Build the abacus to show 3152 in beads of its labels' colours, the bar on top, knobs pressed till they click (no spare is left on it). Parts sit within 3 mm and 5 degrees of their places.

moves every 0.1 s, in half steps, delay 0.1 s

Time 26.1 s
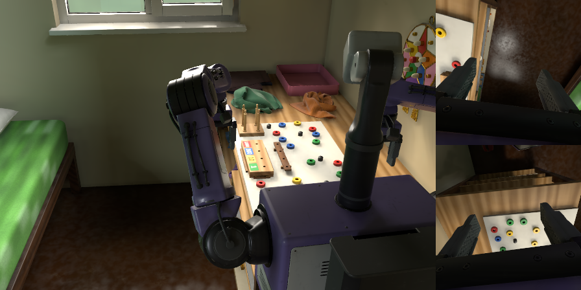C529 R606657509500600500401500484094e680610470 L498661541500600500401500485094e486586460

hold
R500494500 L500494500
R500480500e500482500 L500480500e500482500
R500462500e500462500 L500460500e500464500
R499446498e500448500 L500446500e500448500
R499442498e499444498 L499442498e500446500
R499446498e500448500 L499448498e500448500
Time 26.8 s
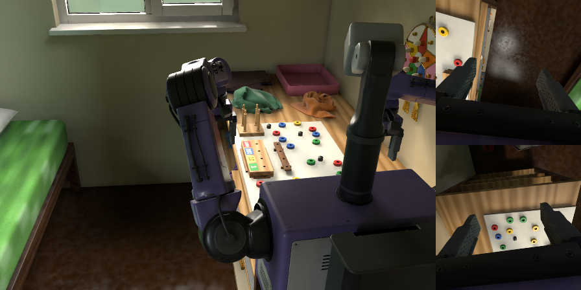C529 R606650509500600500401500485094e680603470 L498654541500600500401500485094e486579460

R500462500e501456502 L500462500e501454502
hold
hold
hold
hold
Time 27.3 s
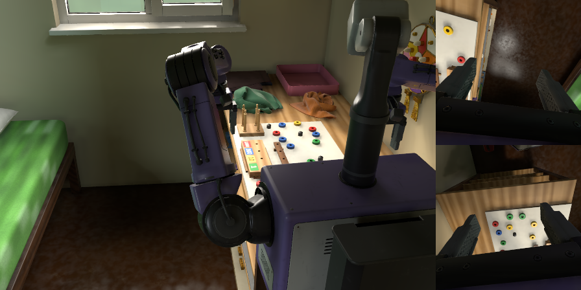C529 R606644509500600500401500485094e680597470 L498648541500600500401500485094e486573460

R500498500
hold
B500500501
B500500506
B500500514
B500500524
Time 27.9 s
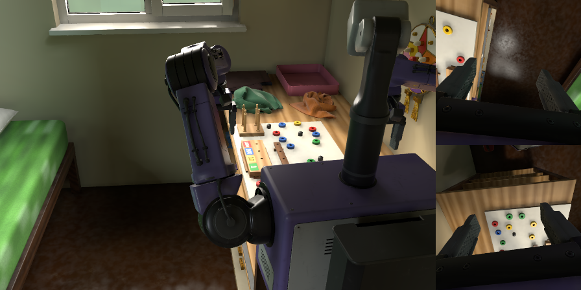C529 R605644510500600500401500483094e679597472 L496648540500600500401500483094e485573459

L497500497 B500500532
R496498499 L495500497 B500500540
B500500548
B500500555
R498500501 B500500562
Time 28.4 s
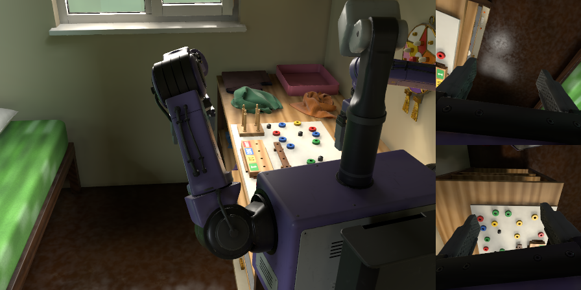C529 R589644514500600500405500468094e668597488 L477648528500600500405500469094e479573446

B500500567
L497500499 B500500573
B500500577
B500500581
B500500584
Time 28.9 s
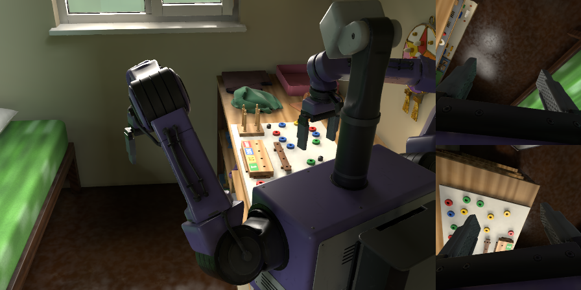C529 R561644517500600500417500445094e645597512 L449648501500600500416500445094e472573422

B500500586
R499500498 L501498497 B500500588
B500500588
B500500588
B500500586
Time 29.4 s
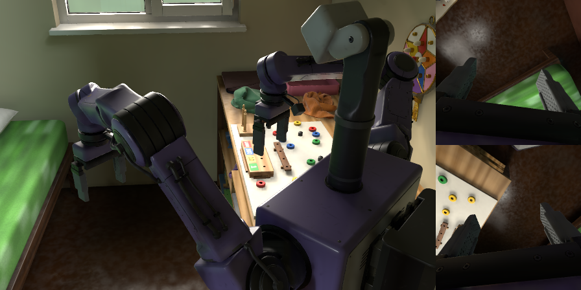C529 R529644510500600500438500422094e610597531 L428648460500600500437500422094e474573393

B500500583
L500500500 B500500580
B500500576
B500500572
B500500566
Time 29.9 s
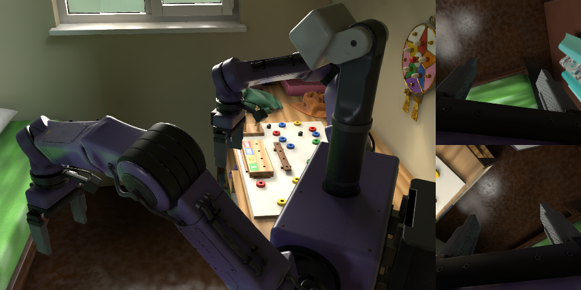C529 R502644496500600500462500408094e574597539 L419648420500600500462500408094e482573368

B500500560
B500500552
L501498502 B500500545
L501498504 B500500537
R501500504 B500500530
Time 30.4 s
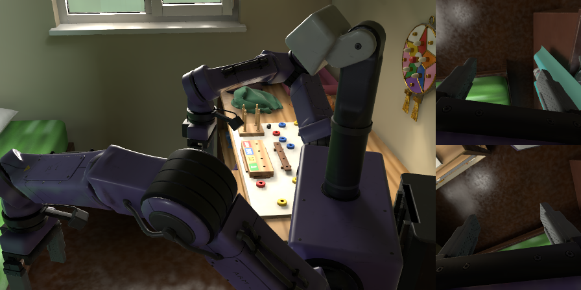C529 R488644483500600500479500402094e551597538 L420648393500600500479500402094e491573353

B500500521
L501500502 B500500512
R503500501 L501500504
B504500497
L501500502 B509500492
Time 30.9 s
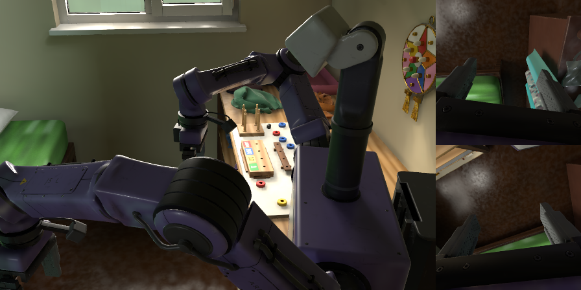C529 R485644480500600500483500401094e546597538 L421648388500600500483500401094e493573351

R498500501 B514500488
B519500484
B525500480
B530499475
R499500503 L497500503 B535499471
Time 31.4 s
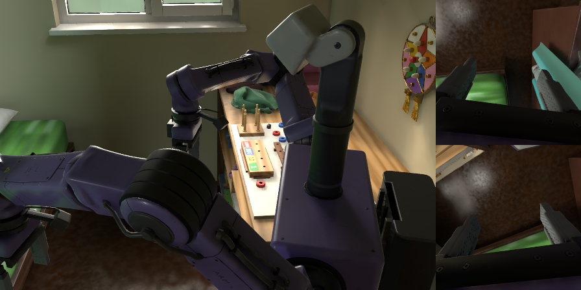C529 R479644487500600500477500403094e543597541 L409648399500600500477500403094e479573357

B539499468
B544499466
B548498461
B553498457
L499502503 B556498455
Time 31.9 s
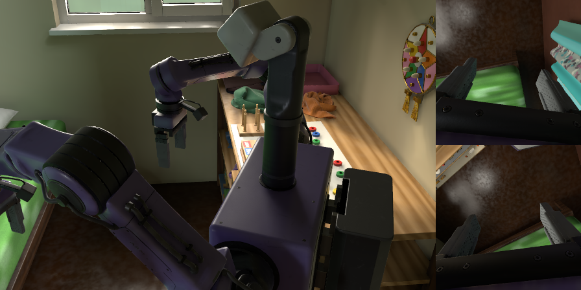C529 R468643503500600500465500406094e538597548 L386648425500600500464500407094e450573375

B560497453
R501502502 B563497449
L501500502 B567497447
B569497446
B572496442
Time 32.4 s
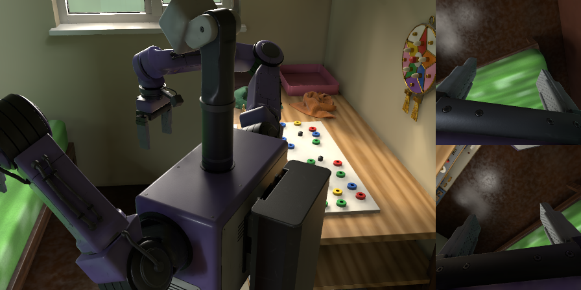C529 R454644528500600500448500414094e532597559 L360648466500600500448500415094e414573405

B574496441
B576496440
L501500504 B577495439
B578495437
B578495438
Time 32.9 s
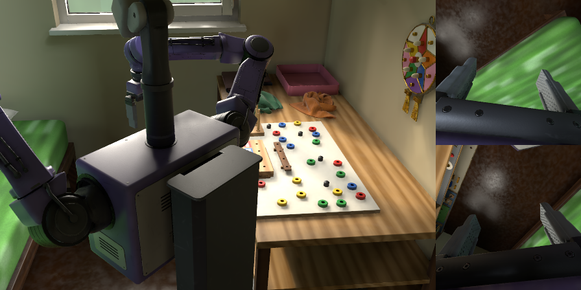C529 R445644560500600500431500428094e528597574 L339648521500600500430500428094e379573449

B579495439
B579495438
B579495439
B578495439
B577495439
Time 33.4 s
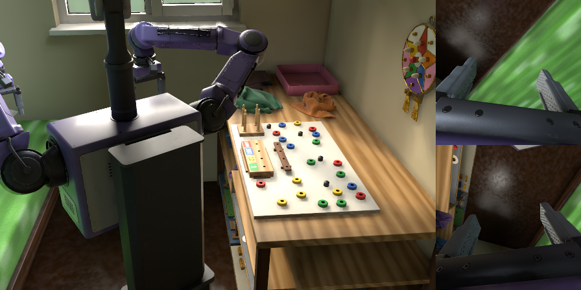C529 R443644595500600500416500445094e526597589 L331648580500600500416500446094e353573502

B576495441
B574496443
B571496445
B569496446
L501498497 B566496447
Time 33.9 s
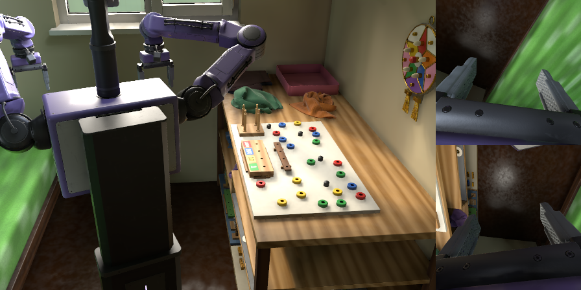C529 R448644627500600500407500464094e528597604 L335648636500600500407500464094e341573554

B563496451
B560497453
B557497457
B552497461
R499498498 B548498464
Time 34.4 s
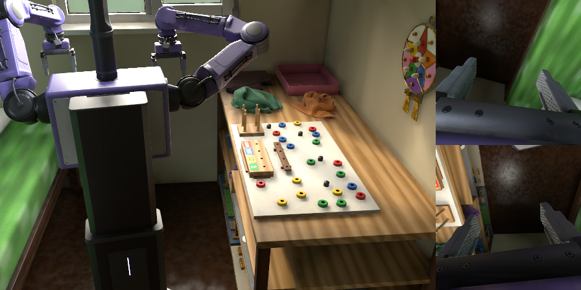C529 R457644652500600500402500481094e533597615 L348648680500600500402500481094e339573599

L501498496 B544498469
B539498472
B534498475
B529499481
B525499486
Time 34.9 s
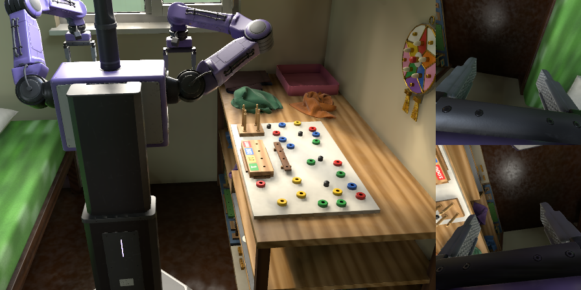C529 R466644666500600500400500492094e536597621 L360648707500600500400500492094e342573627

R497500499 L497498497 B519499489
B514499492
B509500495
hold
B501500495
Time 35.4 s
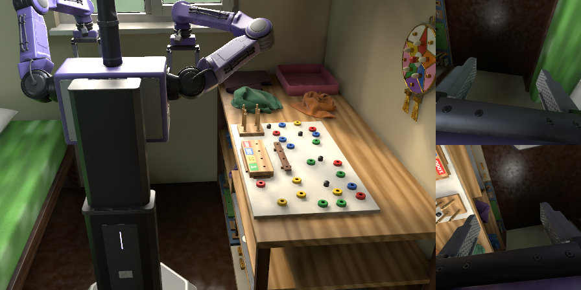C529 R467644672500600500400500495094e537597625 L363648715500600500400500495094e343573635

B502500489
B504499480
R503500501 B506499474
L504502505 B508499468
B511499463
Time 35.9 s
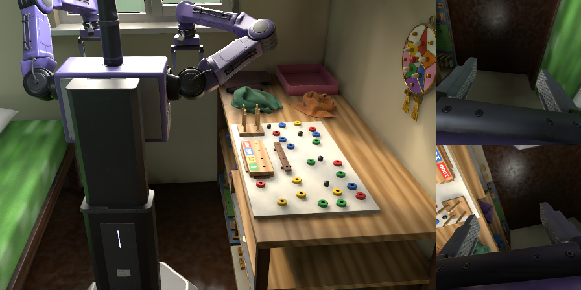C529 R474644670500600500400500502094e540597619 L373648720500600500400500502094e347573643

L502500499 B512499457
R502500499 L502500499 B513499452
B515499446
B517499440
R502500499 B518499435
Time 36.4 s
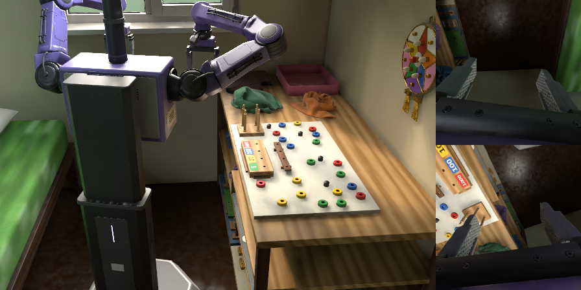C529 R491644665500600500402500521094e546597602 L401648734500600500402500521094e361573662

L503500501 B518498430
B520498426
B521498423
B522498421
B522498417
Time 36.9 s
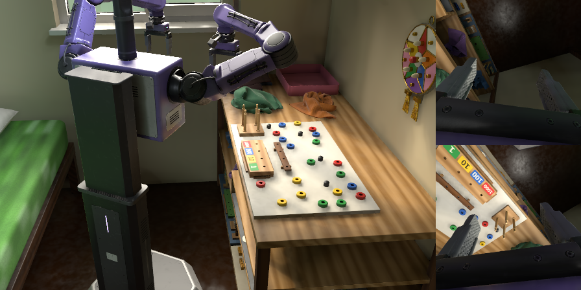C529 R513644653500600500411500546094e549597577 L445648743500600500411500546094e387573685

L502500499 B522498415
R501500497 B522497414
B523497413
B523497414
B523497417
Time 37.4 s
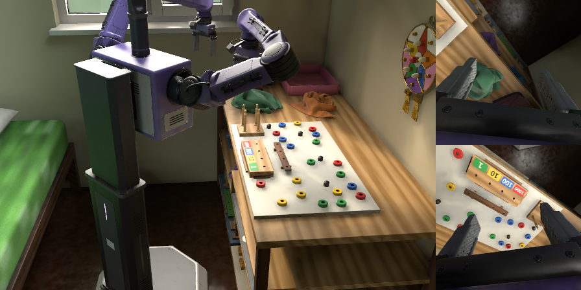C529 R533644631500600500431500572094e543597548 L497648738500600500431500572094e424573701

B523497417
B523497419
B522498422
B520498425
B519498427
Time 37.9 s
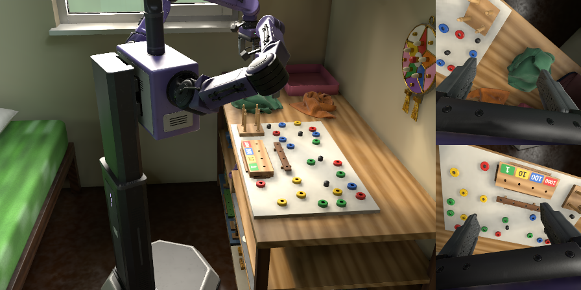C529 R545644605500600500455500590094e529597523 L543648718500600500456500590094e462573705

B519498429
B518498434
L498500501 B517498439
B515498444
B514498449
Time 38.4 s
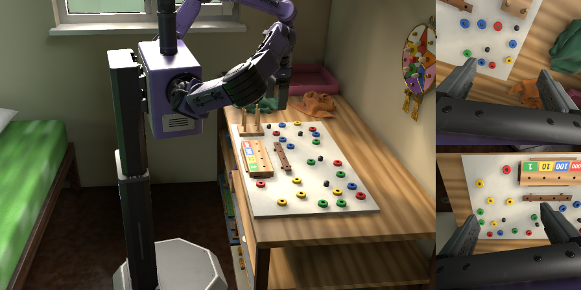C529 R548644583500600500479500598094e513597507 L574648693500600500479500598094e493573700

B512498455
R499500503 B510498461
L499500503 B508498467
B507499472
R499498503 B505499478
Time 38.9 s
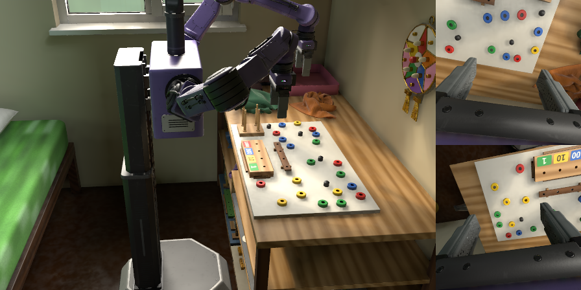C529 R548644570500600500492500600094e503597500 L588648676500600500493500600094e509573694

B503499485
L499498503 B501499491
hold
hold
hold
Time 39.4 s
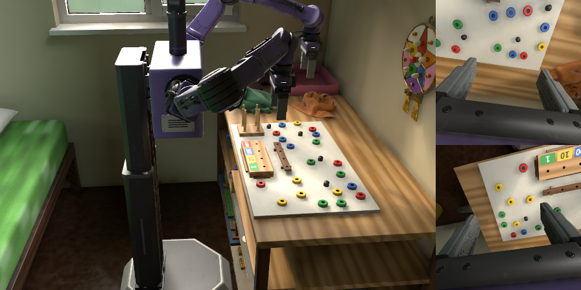C529 R547644568500600500495500600094e501597499 L590648673500600500495500600094e511573693

hold
hold
hold
hold
R523488494501500502460 L473496507500500500460 B500500500
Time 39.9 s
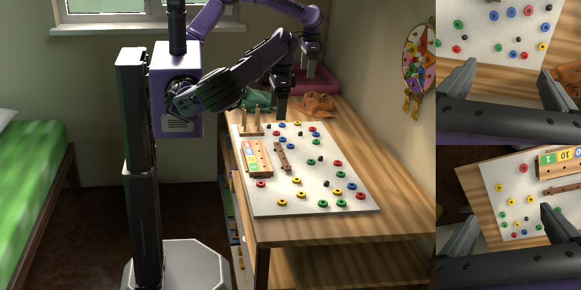C529 R547644568500600500495500600094e500597499 L591648672500600500495500600094e512573693

R550482485499500504460 L443496513500500500460
R576500476499500509464 L408504521500500500460
R586534473499498511500 L388522525500498500473
R582578474498498513500e556524517 L383546527
R570606476498498513500e557538512 L388568525
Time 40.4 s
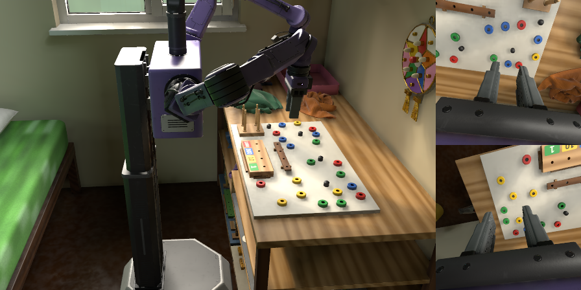C529 R562647564493600500495500600043e508596503 L572651677501600500495500600028e497566698

R559624480499500515500e557544512 L398586522
R553630482499500515500e554544515 L403594520501498502500
R549630483499498515500e556546521 L406598521
R547630484499498515500e558548527 L406598521
R547628484499498515500e560550533 L406598521
